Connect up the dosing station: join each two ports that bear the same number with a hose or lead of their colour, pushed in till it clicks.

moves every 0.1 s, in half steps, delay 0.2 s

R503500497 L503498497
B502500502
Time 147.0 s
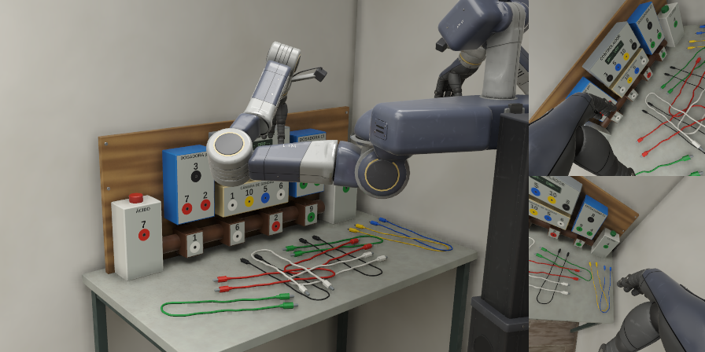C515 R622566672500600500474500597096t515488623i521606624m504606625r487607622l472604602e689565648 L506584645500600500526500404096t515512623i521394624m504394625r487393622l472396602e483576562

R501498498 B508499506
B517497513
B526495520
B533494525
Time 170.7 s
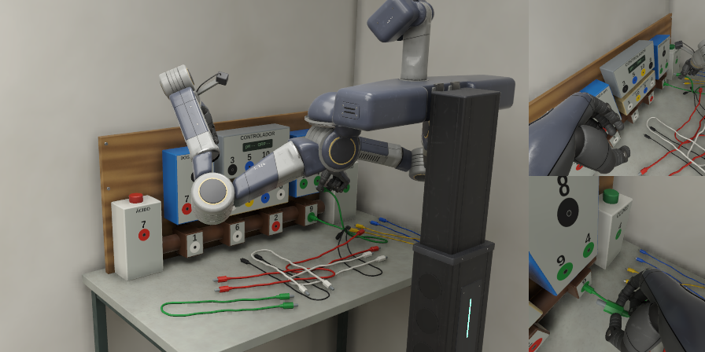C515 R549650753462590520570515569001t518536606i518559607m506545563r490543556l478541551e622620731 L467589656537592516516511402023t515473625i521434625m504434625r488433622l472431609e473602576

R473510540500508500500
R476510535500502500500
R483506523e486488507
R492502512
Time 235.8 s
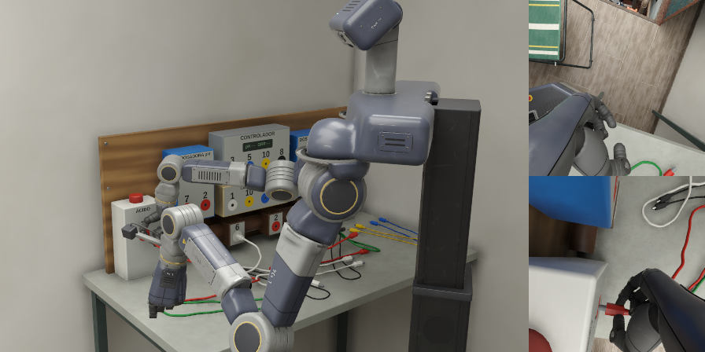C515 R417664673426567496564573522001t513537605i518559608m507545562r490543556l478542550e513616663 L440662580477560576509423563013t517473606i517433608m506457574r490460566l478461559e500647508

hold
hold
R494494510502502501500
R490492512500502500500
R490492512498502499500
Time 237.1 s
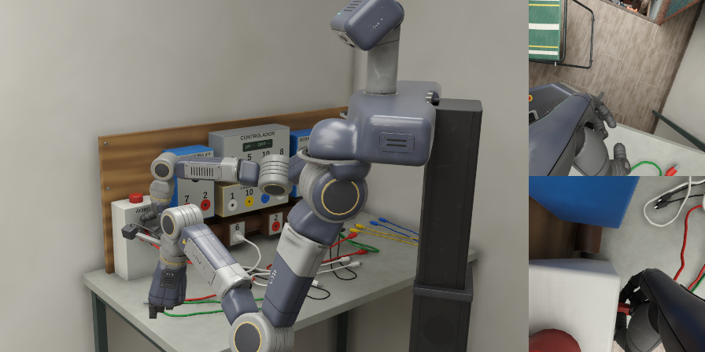C515 R413663676427568497567572518000t512540603i518563609m507545562r490544556l478542550e508611660 L440662580477560576509423563013t517473606i517433608m506457574r490460566l478461559e500647508

hold
hold
R493490515t509520486i507469478m500499501r500499500l500500501
R497492510t507509496i504481489m500498504r500499502l501498502
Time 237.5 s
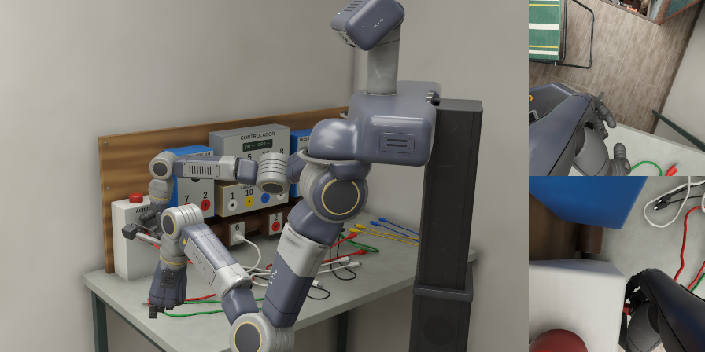C515 R413663676427569497567572518000t512541603i518563609m507545562r490544556l478542550e507610660 L440662580477560576509423563013t517473606i517433608m506457574r490460566l478461559e500647508

R499492507t506494503i501497497m500500506r500498505l501497505
R500492506t505487503i500504499m500500506r500498508l501498508
Rt505486503i500504498m500500506r500498507
R499494502t504487502i500503498m499500505r500499506
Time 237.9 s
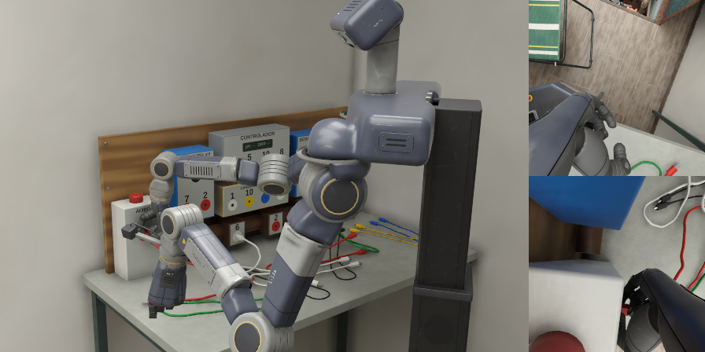C515 R414663676427568498567572518004t515536605i518565609m507544567r490541561l479539556e508611661 L440662580477560576509423563013t517473606i517433608m506457574r490460566l478461559e500647509

Rt505489502m499500505r500500504
R499496502t506491502m499500506r500500502
R504488495t507493502m500500506r500500499
R510480485t507495501m500500506r500500499
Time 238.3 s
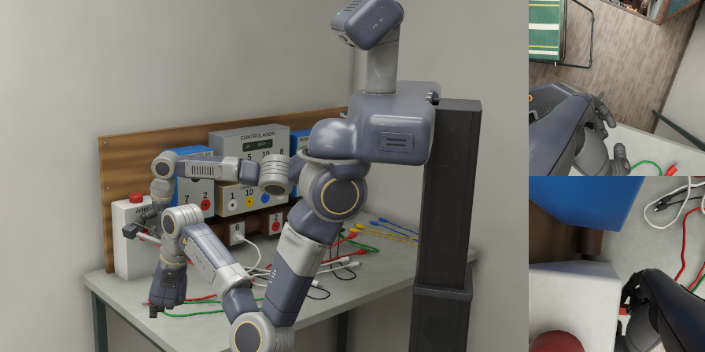C515 R414662676426568497566573519015t515526606i518568607m506544573r490540567l479539559e509612661 L440662580477560576509423563013t517473606i517433608m506457574r490460566l478461559e500647509

R528470464t506497500m500500501e521510515
R548464438t503499500i499497500m500500498e532528512
R566468414t498504499i500495499m500500497e535568475
R573478405t496505499i500498500e530596434
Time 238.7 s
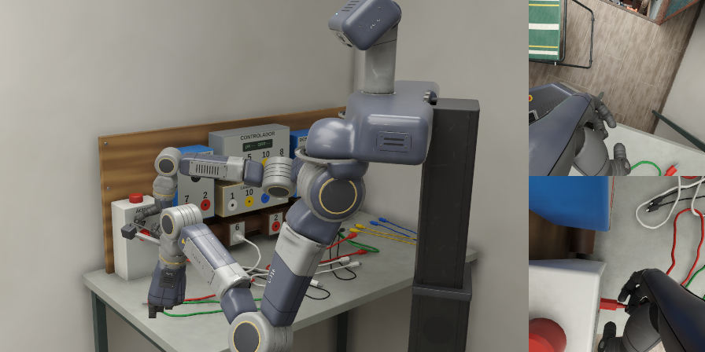C515 R419657669426568498566573519020t522521607i517569607m506544577r490540566l479539559e514616664 L440662580477561576509423564013t517473606i517433608m506457574r490460566l478461559e500647508

R562486424t496505499m500500499e521580429
R544492451t498503500e513548448
R524496475e505522473
hold
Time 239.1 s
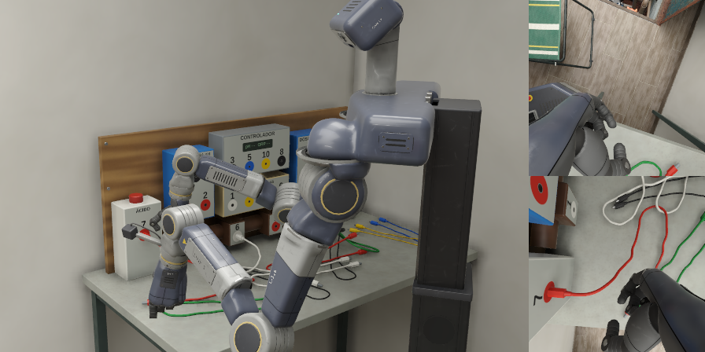C515 R432654653426568498566573518013t517527606i517567607m506543575r490540566l479539559e519632651 L440662580477560576509423563013t517473606i517433608m506457574r490460566l478461559e500647508

hold
hold
R505492497501496496500 L507500504496506502500
R510484495505490488500 L513502509492512503500
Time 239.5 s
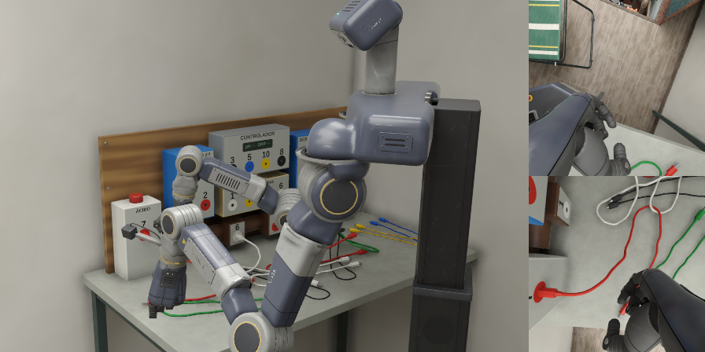C515 R433654652427568498566572518013t517527606i517567607m506543574r490540566l479539559e520633650 L440662580477560576509423564013t517473606i517433608m506457574r490460566l478461559e500647508

R515470492510480479500 L523504517488520505500
R519460490512474474500 L530506523482528508500
R518460489514474475500e468450525 L529504525482528508500
R515466489513476479500e479428556 L526504522485526508500
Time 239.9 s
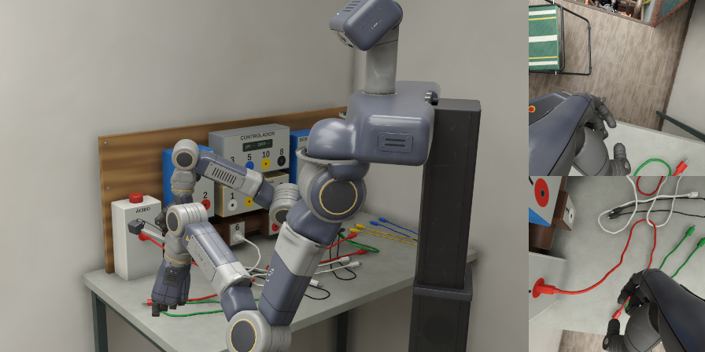C515 R436648651437578493572561532013t517527606i517567607m506543574r490540566l479539559e515627652 L445663583485567573522430568013t517473606i517433608m506457574r490460566l478461559e498646509

R516468493514478480500e483410569 L526504519487526510500
R519464493517474477500e478392563 L530506523484528513500
R523456488523468473500e471368549 L536508528481534516500
R526448485528464471500e465354528 L541508532482540521500
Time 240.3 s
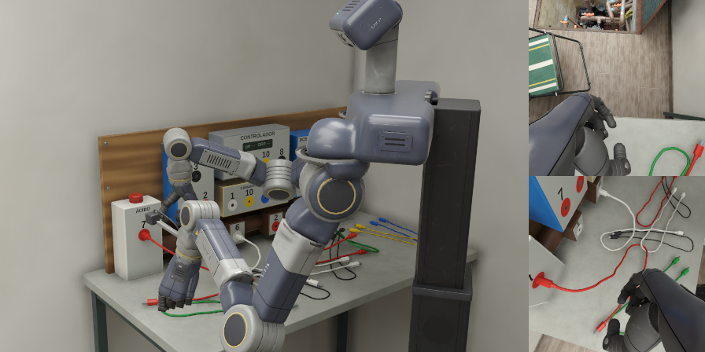C515 R440642648452588492573544552013t517527606i517567607m506543574r490540566l479539559e510609665 L451665588494574567541441570013t517473606i517433608m506457574r490460566l478461559e495645511

R528448482530462471500e468358507 L542508534482544524500
R530448481533460473500e474374488 L542508534485542524500e486494504
R530448481535460477500e478386473 L539508531489538522500e492490501
R531448479537460479500e482396466 L533506523492530519500
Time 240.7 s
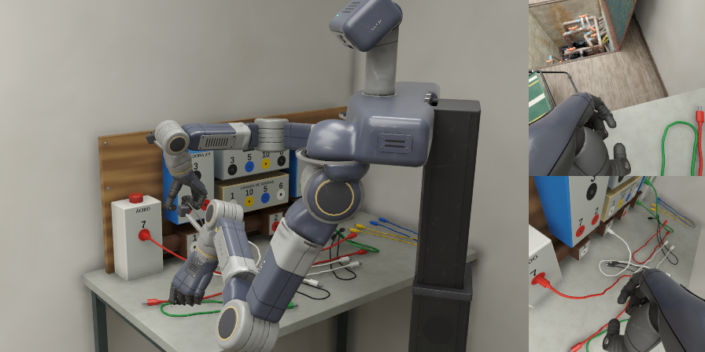C515 R446631646472596504561514578013t517527606i517567607m506543574r490540566l479539559e504579668 L459667596500582557570459559013t517473606i517433608m506457574r490460566l478461559e493644512

R531450479538460483500e487404460 L522504514495520512500
R530452481537462487500e492412457 L512502508498512506500
R527458484535466490500e497428461
R522466487529472493500e499448467 L503500500
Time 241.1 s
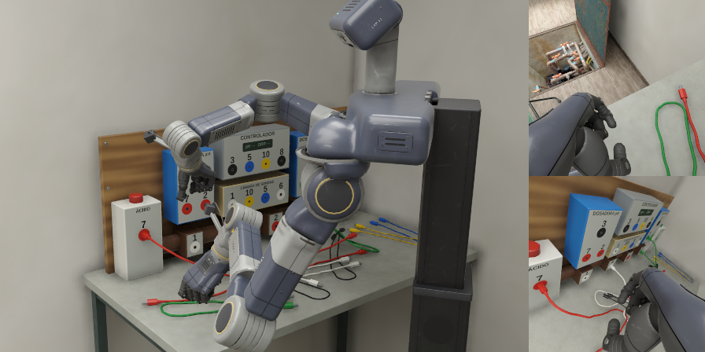C515 R453620643481595525535483592013t517527606i517567607m506543574r490540566l479539559e502557660 L464669599501585553582469548013t517473606i517433608m506457574r490460566l478461559e492643512

R516476490520480496500e500466476
R510486495511490496500e500482487
R505494497504496498500
hold
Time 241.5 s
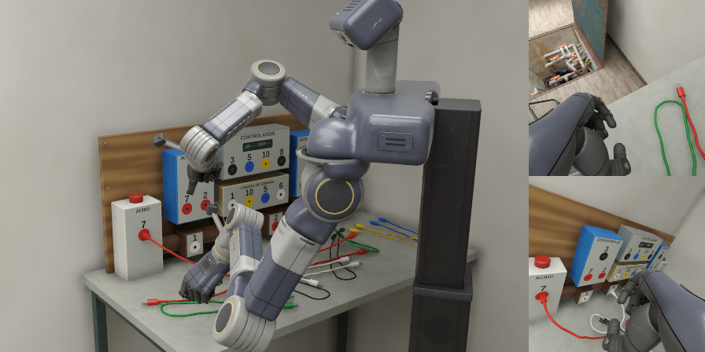C515 R456614641479591537520467592013t517527606i517567607m506543574r490540566l479539559e502549654 L465669599501585553583469547013t517473606i517433608m506457574r490460566l478461559e492643512

hold
hold
B500495496
B500487490
B499478482
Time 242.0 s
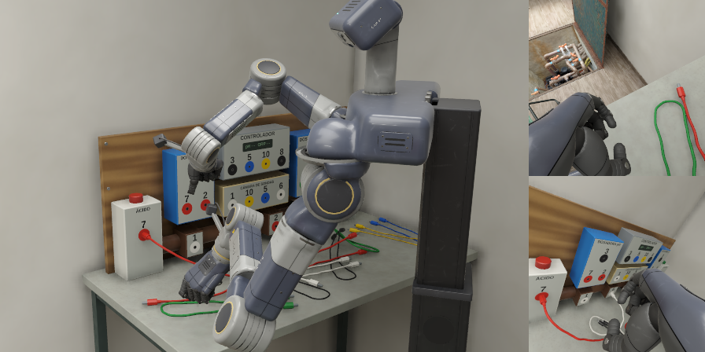C515 R456614641480591537519467592013t517527606i517567607m506543574r490540566l479539559e502549655 L465669599501585553583469547013t517473606i517433608m506457574r490460566l478461559e492643513

L505500507499500502500 B499470475
B498461468
L505498504 B498454463
L503498503 B497448458
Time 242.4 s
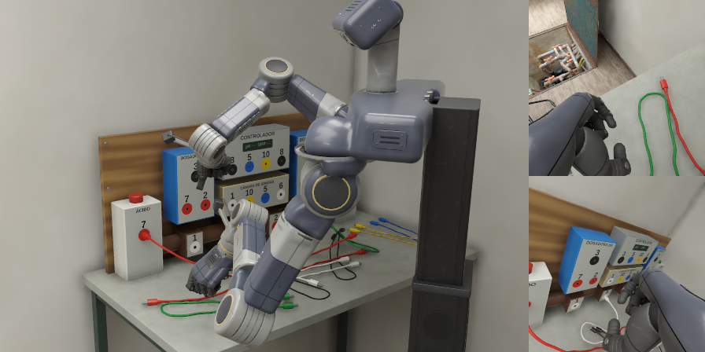C515 R465614657482591538525466591013t517527606i517567607m506543574r490540566l479539559e514549671 L470669615504585553585469542013t517473606i517433608m506457574r490460566l478461559e493643530

B497442453
B496439450
B496436447
B496434445
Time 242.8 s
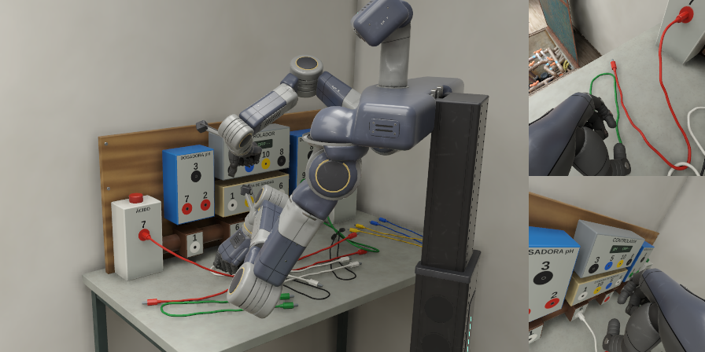C515 R487615692487591540537467587013t517527606i517567607m506543574r490540566l479539559e538549700 L487669650511585552590469530013t517473606i517433608m506457574r490460566l478461559e498643563

B496434445
R507498501 B495435446
B496436448
B497439450
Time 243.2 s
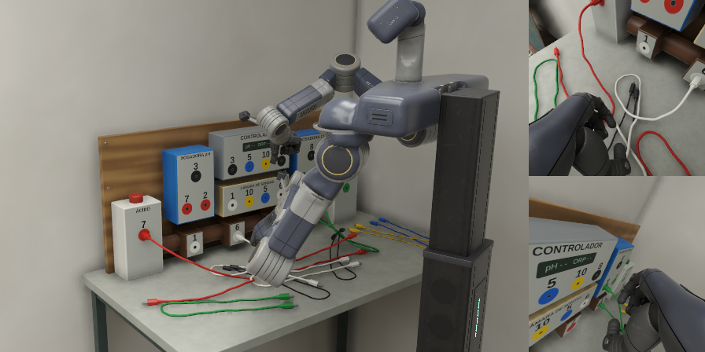C515 R521615730494591542551467580013t517527606i517567607m506543574r490540566l479539559e573548730 L514669688520585549594470515013t517473606i517433608m506457574r490460566l478461559e511643601

B497444453
B497449458
B498455464
B498463470
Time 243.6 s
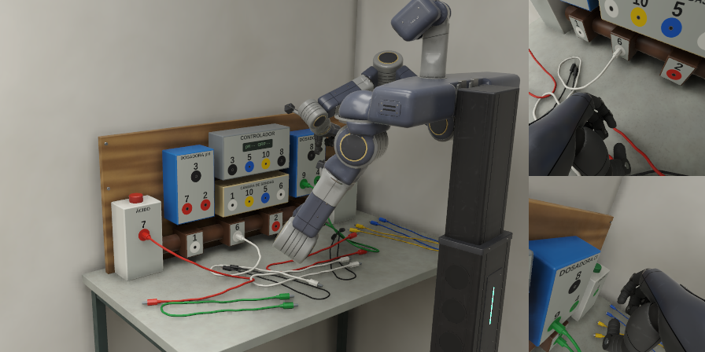C515 R556615760500591542562467571013t517527606i517567607m506543574r490540566l479539559e606549750 L543669719527585545595470501013t517473606i517433608m506457574r490460566l478461559e526643632

B499471476
B499480483
B500488490
hold
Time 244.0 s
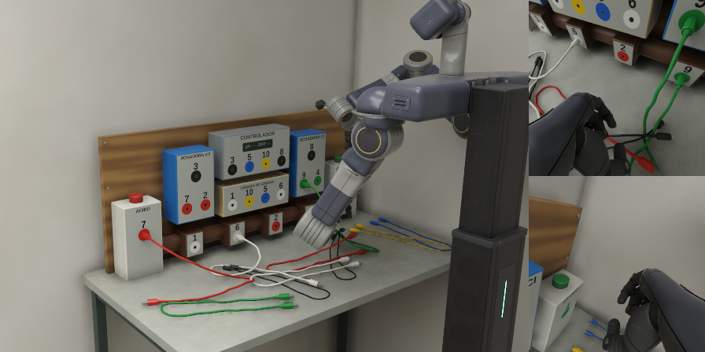C515 R579615774504591542568467566013t517527606i517567607m506543574r490540566l479539559e624549759 L562669734530585543595470493013t517473606i517433608m506457574r490460566l478461559e536643647

hold
hold
hold
hold
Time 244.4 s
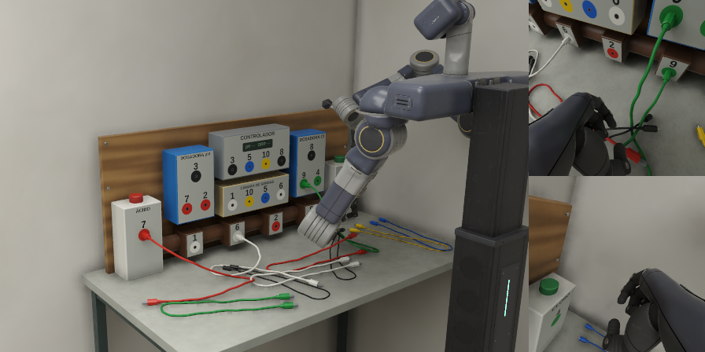C515 R581615775504591542568467565013t517527606i517567607m506543574r490540566l479539559e626549760 L564669736531585543595470492013t517473606i517433608m506457574r490460566l478461559e537643648

L506498500500506503500
L508496499503516505500
L510492498505528510500
L515488497505540512500
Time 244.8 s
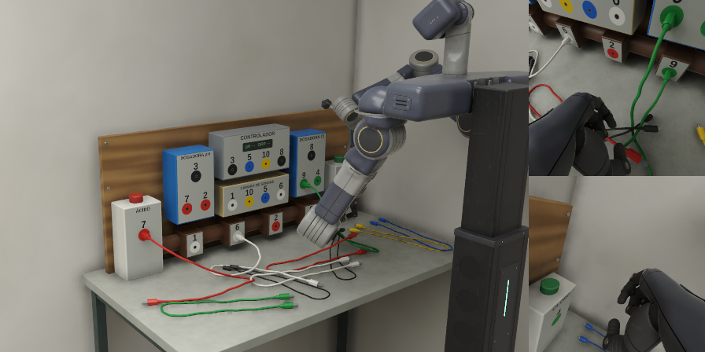C515 R581615775504591542569467565013t517527606i517567607m506543574r490540566l479539559e626549760 L565669736531585542595471488013t517473606i517433608m506457574r490460566l478461559e536643647

L521486497508548515500e473488479
L524486497513552516500e465484473
L521486497514554515500e461482469
L521488497515554513500e458478472
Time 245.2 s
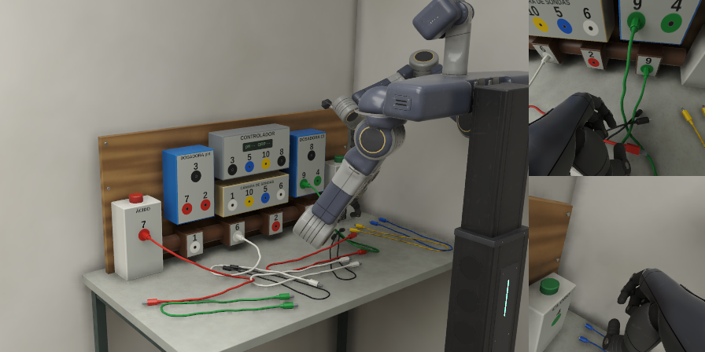C515 R581614775504591542568467565013t517527606i517567607m506543574r490540566l479539559e626548760 L568666735535587536589482458013t517473606i517433608m506457574r490460566l478461559e531641643

L521488497515550510500
L518488497513546509500
L514490496512534505500
L508494497507520501500
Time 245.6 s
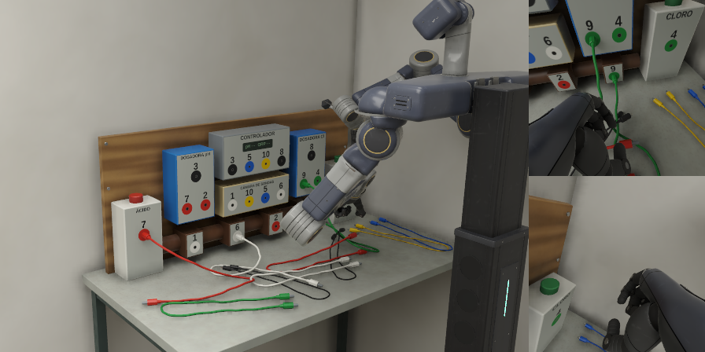C515 R581615775504591542568467565013t517527606i517567607m506543574r490540566l479539559e626549760 L573664735540586531567496426013t517473606i517433608m506457574r490460566l478461559e523636637

L504498498503510500500
L503498500
hold
hold
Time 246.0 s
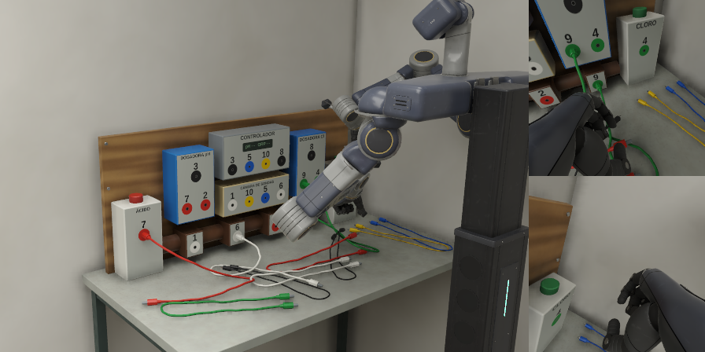C515 R581614775504591542568467565013t517527606i517567607m506543574r490540566l479539559e626549760 L574663735543586529555500417013t517473606i517433608m506457574r490460566l478461559e520634636

L500512503
L500528506501498498500
L498546509503496497500e511510491
L497560513503496497500
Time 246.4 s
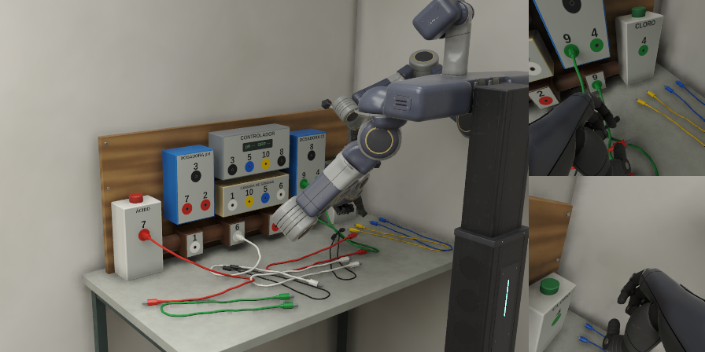C515 R581614775504591542568467565013t517527606i517567607m506543574r490540566l479539559e626549760 L574665735543586529556500417013t517473606i517433608m506457574r490460566l478461559e521635635

L495566515504496495500
L497566513
L498556509501498498500
L500546506501498498500t501496500i501504500
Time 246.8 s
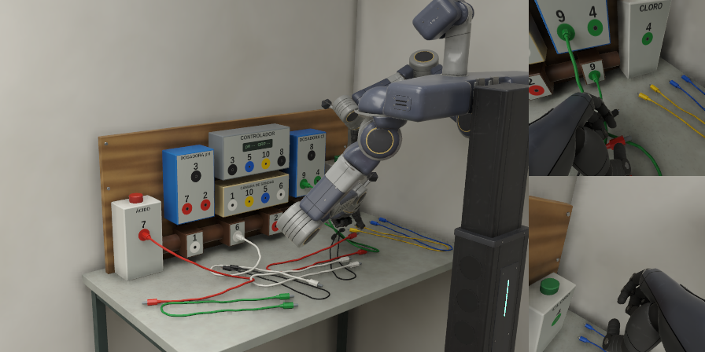C515 R581615775504591542568467565013t517527606i517567607m506543574r490540566l479539559e626549760 L573678738545584532558500419013t517473606i517433608m506457574r490460566l478461559e525638633

L500532503t501495500i501505500e508506499
L500520500i500505500
L500510500i500505500
Li501505500
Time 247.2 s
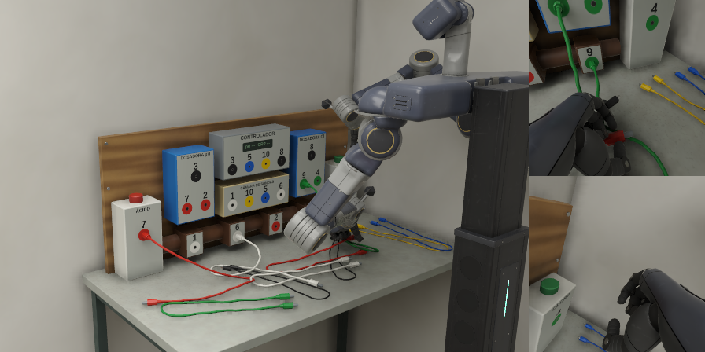C515 R581614775504591542568467565013t517527606i517567607m506543574r490540566l479539559e626549760 L573687740545583533559500419007t518469607i518437608m506457574r490460566l478461559e528640632

Lt500499500i501505500
Lt500496497i501506497r500499499
Lt502484492i503515491m500500497r500500497l501500498
Lt503475484i505523483
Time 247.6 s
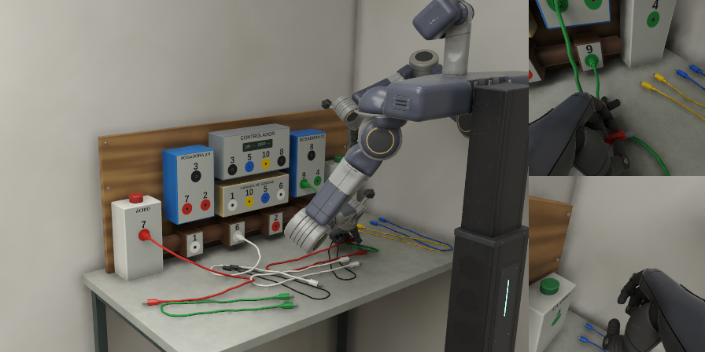C515 R581615775504591542568467565013t517527606i517567607m506543574r490540566l479539559e626549760 L573688740545583533559500419004t518468607i519441608m506457574r490460566l478461559e528640632

Lt503473482i506525481m500500497r500500497l501500497
Lt502476485i505523484m500500497r500500497
Lt502479488i504520487m500500497r500500497l501500497
Lt502481489i504518488l500500498
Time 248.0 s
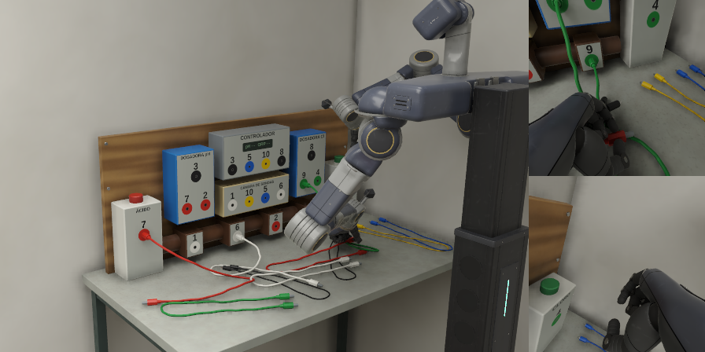C515 R581615775504591542568467565013t517527606i517567607m506543574r490540566l479539559e626549760 L573688740545583533559500419003t518467607i518441609m507457571r490460563l479461557e528640632

Lt501487492i502512492m500500501r500499500l501500500
Lt500496498i500501497m500500504r500499503l500500503
Lt500503500i500494498m500500505
Lt499504501i499494499m500500504r500499503
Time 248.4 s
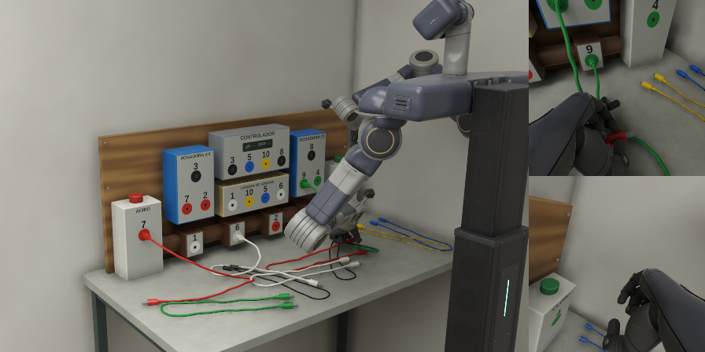C515 R581614775504591542568467565013t517527606i517567607m506543574r490540566l479539559e626549760 L573688740545583533559500419003t518467607i518442609m507457569r490460561l479461555e528640632

Lt499505500i499494500r500500502l500500502
Lt500502499i500498500r500500502
Lt500500499m499499501l500500502
Li500501500l500500501
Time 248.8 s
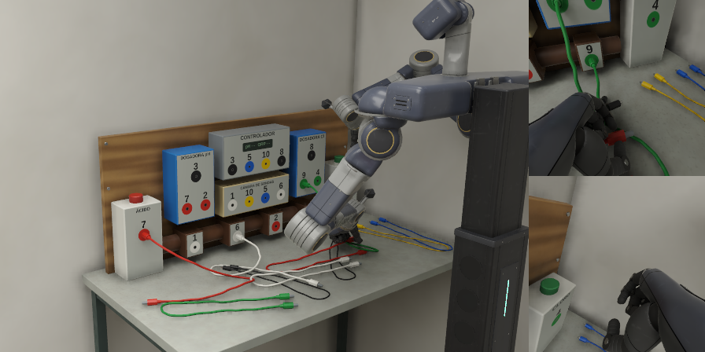C515 R581614775504591542568467565013t517527606i517567607m506543574r490540566l479539559e626549760 L573688740545583533559500419010t517471607i517435608m507457574r490459565l479461558e528640632

hold
L501500498r499501501
L500506497
L498510496t500495500i500505500
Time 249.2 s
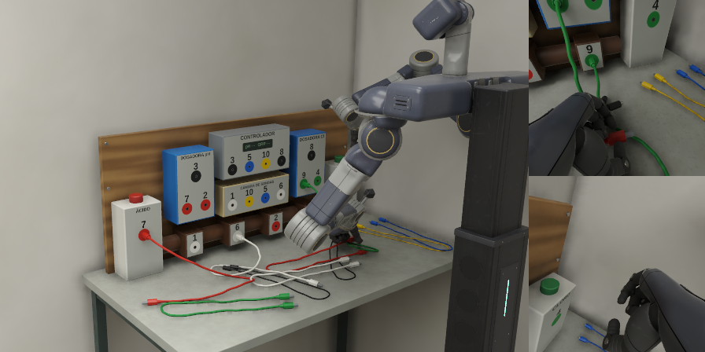C515 R581614775504591542568467565013t517527606i517567607m506543574r490540566l479539559e626549760 L573688740545583533559500419010t517471606i518435608m506456574r490460566l479461560e528641632

hold
Li501505500r501499499
L501500498i501505500
Lt500496497i501507497m500500499
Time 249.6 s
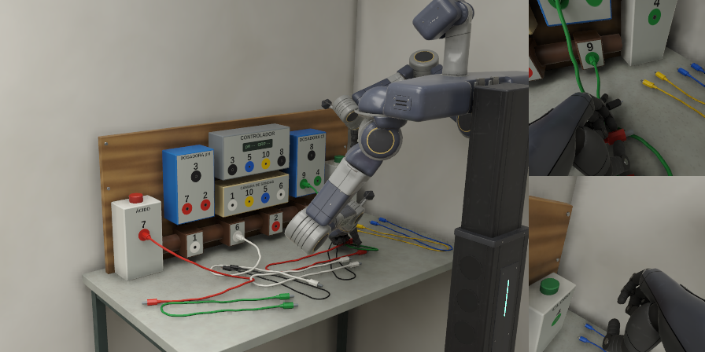C515 R581614775504591542568467565013t517527606i517567607m506543574r490540566l479539559e626549760 L573689740545583533559500419005t517467607i518438608m506456574r489460567l478461560e529641632

Lt502483490i503517489m501500497r500500497l500500498
Lt504472481i506526480l501500497
Lt504470479i506527478m500500497r500500497
Lm500500497r500500497l501499497
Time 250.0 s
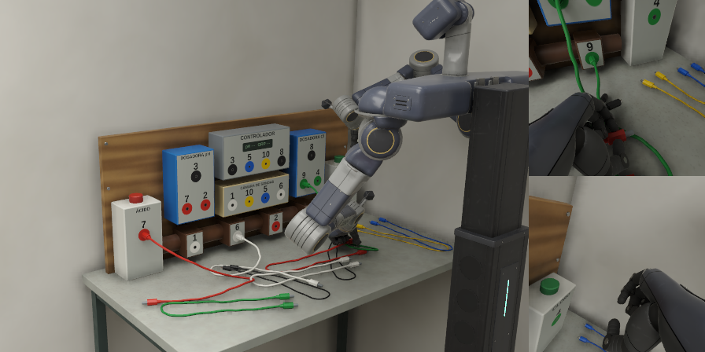C515 R581615775504591542568467565013t517527606i517567607m506543574r490540566l479539559e626549760 L573689740545583533559500419004t518467606i519441608m506456572r490460564l478461559e529641632

Lt504470477i506528477m500500497r500500497
Lt503474481i505526481m500500497r500500497l500500498
Lt503478484i505523484m500500497r500500497l500500498
Lt502481488i504520488m500500497l500500498
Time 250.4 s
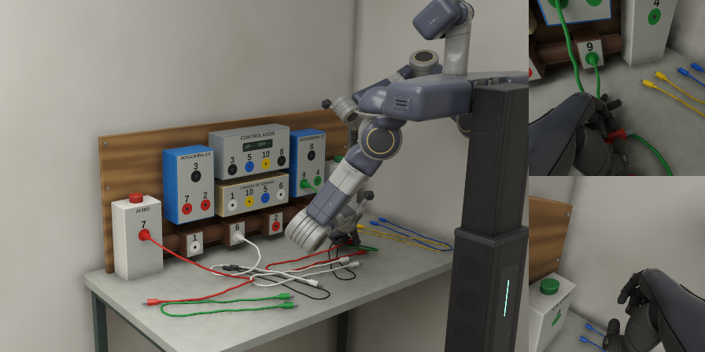C515 R581615775504591542568467565013t517527606i517567607m506543574r490540566l479539559e626549760 L573689740545583533559500419003t518466607i519440608m506456569r490460561l479460555e529641632

Lt501485490i503517490m500500497r500499497l500499498
Lm500500497l500499498
hold
Lt501484491m500499498r499499499l500499499
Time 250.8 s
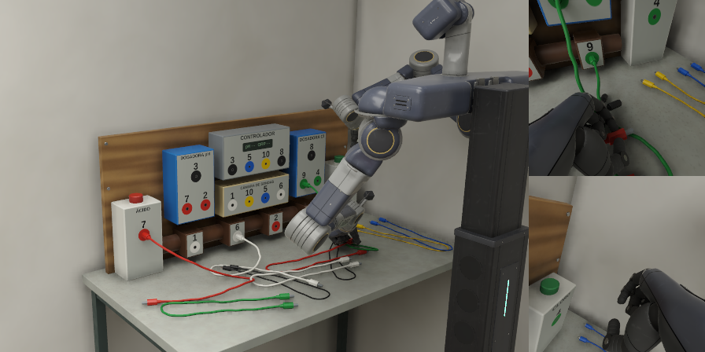C515 R581614775504591542568467565013t517527606i517567607m506543574r490540566l479539559e626549760 L573689740545583533559500419003t519466607i518441609m506456565r491459558l479460553e529641632

hold
L497498495
L491494489r500498499
L483484483
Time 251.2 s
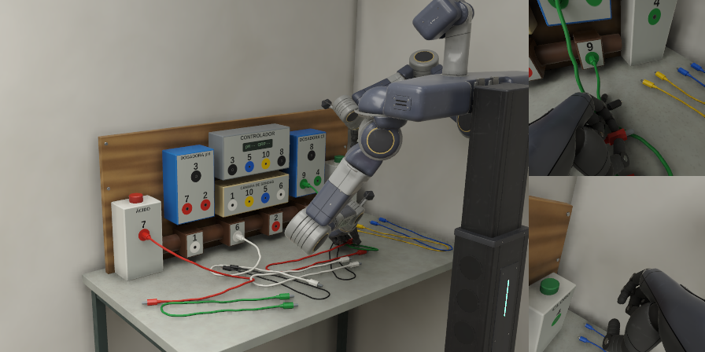C515 R581614775504591542568467565013t517527606i517567607m506543574r490540566l479539559e626549760 L573689740545583533559500419004t518467607i518441609m506455563r490458556l478459551e528641631

L475472476
L475454471
L480438467e460466479
L485428469500496500500t501482489i503518489e466470481
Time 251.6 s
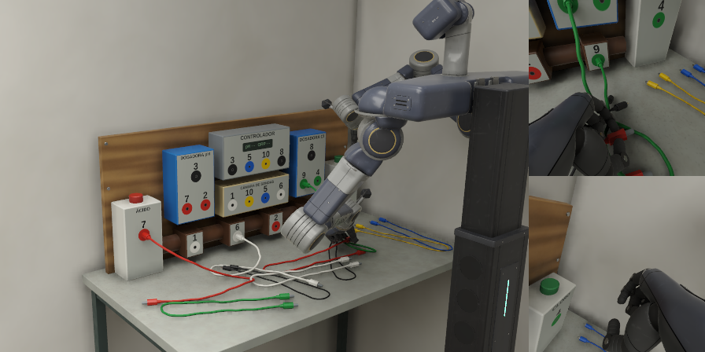C515 R581615775504591542568467565013t517527606i517567607m506543574r490540566l479539559e626549760 L568685736545583533559500419004t518467607i518441609m506455563r490457556l478458551e523637627

L488426471499490502500t502479486i504520486e482480484
L485438477498480506500t502476484i504523484
L477454483498468509500t503473481i505525481
L469470490498454509500t504471478i506527478
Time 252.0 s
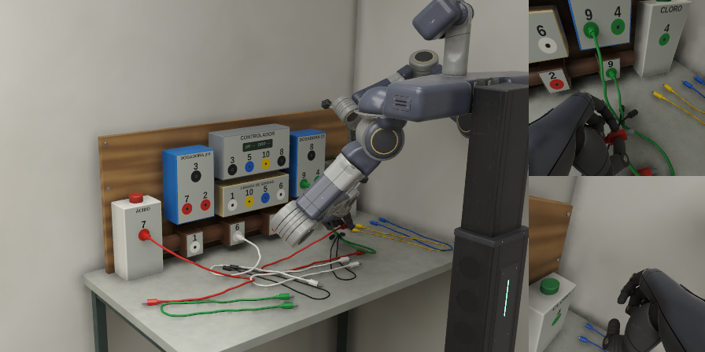C515 R581614775504591542568467565013t517527606i517567607m506543574r490540566l479539559e626548760 L564670730542584535563500423004t518467607i519441609m506455563r490457556l478458551e520633623

L463480494495444509500t504469476i507528476e560550525
L463488497494442510500e566548543
L463490500492442509500e569542551
L461500503492440506500e563532556
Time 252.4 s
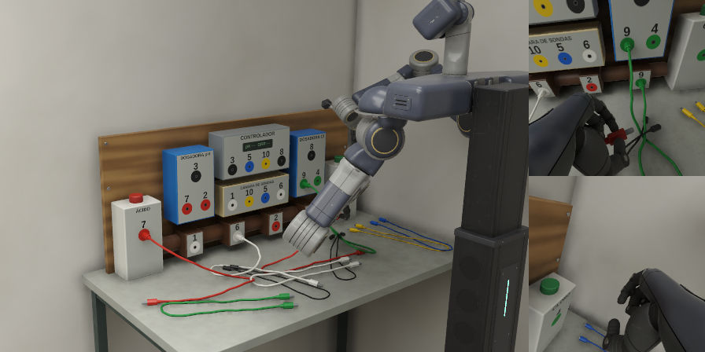C515 R581615775504591542568467565013t517527606i517567607m506543574r490540566l479539559e626549760 L556663728522587544586503450003t519466607i518441609m506455563r490457556l478458551e532643627

L459514505493440502500e543518560
L455526509496440499500e522504561
L453534515498440496500e508494562
L450540518501442493500e501488561
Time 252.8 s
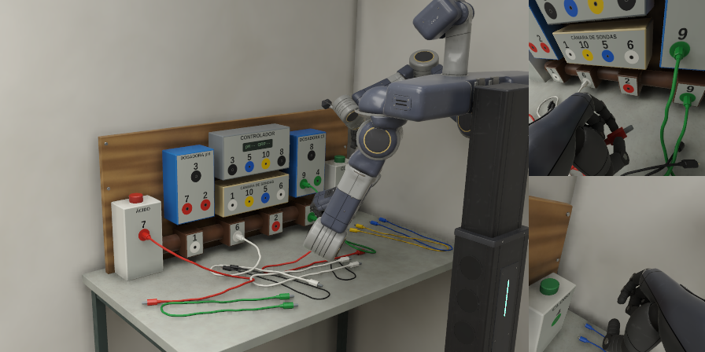C515 R581615775504591542569467565013t517527606i517567607m506543574r490540566l479539559e626549760 L546665729500590544600504492002t519465607i518441609m506455563r490457556l478458551e542647639

L451542521502442491500e498486561
L451542521504444493500e499482560
L451540524505446494500e500480558
L451534529505456494500e497478556
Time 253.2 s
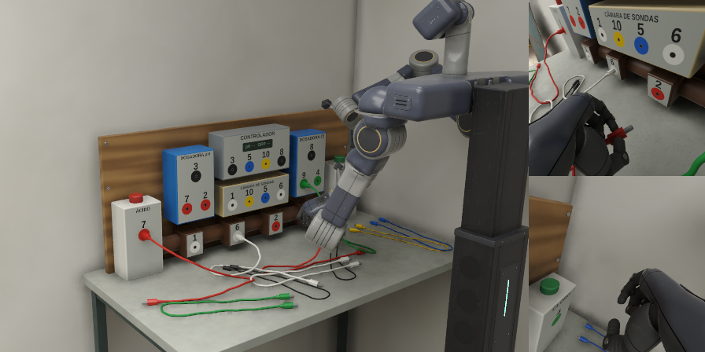C515 R581615775504591542568467565013t517527606i517567607m506543574r490540566l479539559e626549760 L535674733485590541593499536002t519465607i518441609m506455563r490457556l478458551e542644652

L454530535504470495500
L459522539503482497500
L463516540
L473510532
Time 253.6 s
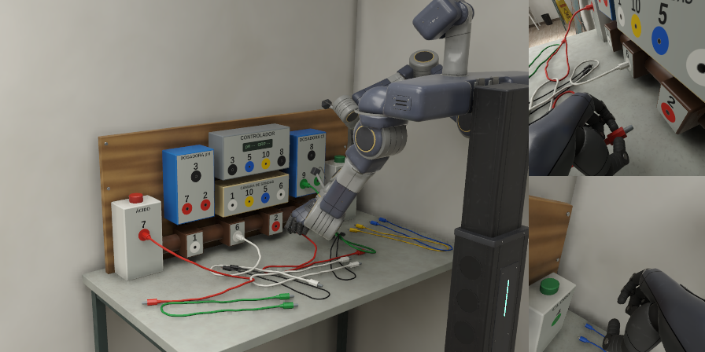C515 R581615775504591542568467565013t517527606i517567607m506543574r490540566l479539559e626549760 L524682740477589538579494561002t519465607i518441609m506455563r490457556l478458551e542639664

L482504521
L491502511t502472477i507529475
hold
hold
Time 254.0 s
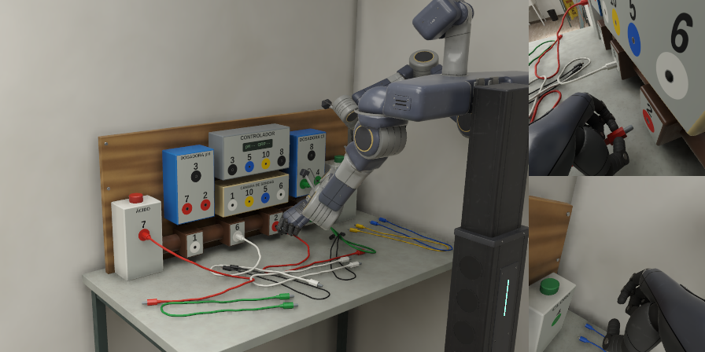C515 R581615775504591542568467565013t517527606i517567607m506543574r490540566l479539559e626549760 L518684747477589538578494562002t519465607i518441609m506455563r490457556l478458551e541636668

hold
hold
L500498497
L500498494
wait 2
